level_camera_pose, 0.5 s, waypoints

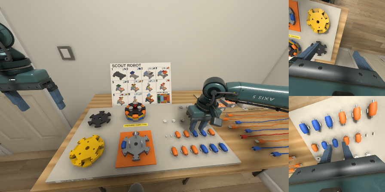R 235 358 291, 0 100 0, -100 0 -7, 33. L -347 204 260, 0 100 0, -100 0 -7, 110. Base. Head -4 32. Camera 426, 0 53 85, 100 0 0
R559589323500600500400500493033 L413551315500600500400500493110 B500500500 E500500

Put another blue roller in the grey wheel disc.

R561590323500600500400500493032 E501501
